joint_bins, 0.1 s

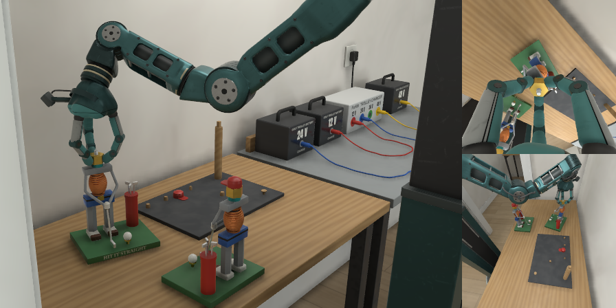R joints -23 41 72 40 -99 116, 534 270 196, -1 1 -100, 15 -99 -1, 23, tips 0 -20 152, 16 9 151, -18 10 151. Torso joints 753. Camera -383 936 606, 60 -73 -34, -77 -64 2

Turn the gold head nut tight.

128 128 128 128 128 128 12 128 130 127 126 127 126 130 127 126 128
